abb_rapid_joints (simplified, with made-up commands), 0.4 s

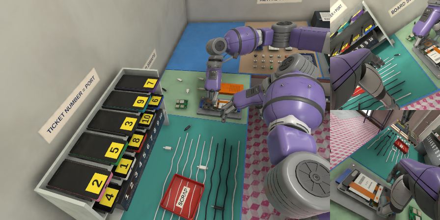R joints 104 49 -69 83 108 -75 -59, 550 -181 59, 0 0 -100, 5 100 0, 24, tips 16 20 109, 16 74 110, 6 44 73, -10 41 65. L joints 130 27 -83 128 65 -100 97, 446 9 171, 0 0 -100, -100 0 0, 96, tips 15 12 123, 21 -106 124, 4 -106 125, -13 -107 122. Torso joints 335. Base. Camera 500 505 719, 28 -64 -71, -96 -25 -15
T_ROB_R: MoveAbsJ [103.9,48.8,-68.7,82.5,108.3,-74.8,-58.9], v10, fine, tool0;
T_ROB_R: g_MoveTo 24.4;
T_ROB_R: Set_thumb [15.6,19.7,109.3];
T_ROB_R: Set_index [16.1,74.2,109.8];
T_ROB_R: Set_middle [6.3,43.9,73.3];
T_ROB_R: Set_ring [-10.1,40.5,65.0];
T_ROB_L: MoveAbsJ [130.2,27.4,-82.8,127.9,64.9,-100.2,96.6], v10, fine, tool0;
T_ROB_L: g_MoveTo 96.0;
T_ROB_L: Set_thumb [15.1,12.0,123.1];
T_ROB_L: Set_index [21.1,-105.7,124.2];
T_ROB_L: Set_middle [4.0,-106.3,125.3];
T_ROB_L: Set_ring [-12.5,-106.8,121.6];
Set_torso [335.5];
Set_base [0.0,0.0,0.0];

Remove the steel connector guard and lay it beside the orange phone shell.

T_ROB_R: MoveAbsJ [103.2,48.8,-68.7,82.4,108.1,-74.2,-59.3], v20, fine, tool0;
T_ROB_R: g_MoveTo 31.0;
T_ROB_R: Set_thumb [15.9,14.9,107.0];
T_ROB_R: Set_index [15.8,78.7,107.9];
T_ROB_R: Set_middle [6.3,43.9,74.3];
T_ROB_R: Set_ring [-10.1,40.6,66.0];
T_ROB_L: MoveAbsJ [130.2,27.4,-82.8,127.9,65.0,-100.2,96.5], v10, fine, tool0;
Set_base [0.0,0.1,0.0];
